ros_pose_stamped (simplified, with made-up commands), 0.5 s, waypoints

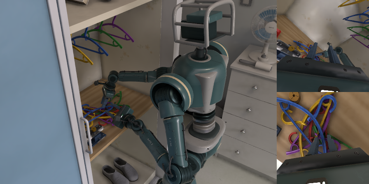R 614 42 55, 26 26 -93, 76 -65 3, 28. L 387 226 230, 99 -17 2, -14 -77 62, 36. Base. Camera -388 1065 1084, 48 -68 -55, -82 -57 -1
right_pose: {position: {x: 0.6141, y: 0.0424, z: 0.0547}, orientation: {x: -0.890, y: -0.415, z: -0.177, w: 0.066}}
right_gripper: {position: 0.0284}
left_pose: {position: {x: 0.3873, y: 0.2260, z: 0.2305}, orientation: {x: 0.677, y: 0.175, z: 0.653, w: 0.292}}
left_gripper: {position: 0.0364}
base: {forward: 0.0000, left: 0.0000, turn_left: 0.000}

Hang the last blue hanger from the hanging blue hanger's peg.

right_pose: {position: {x: 0.6152, y: 0.0422, z: 0.0329}, orientation: {x: -0.890, y: -0.415, z: -0.179, w: 0.066}}
left_pose: {position: {x: 0.3876, y: 0.2260, z: 0.2304}, orientation: {x: 0.677, y: 0.175, z: 0.653, w: 0.292}}
base: {forward: 0.0000, left: 0.0001, turn_left: 0.000}
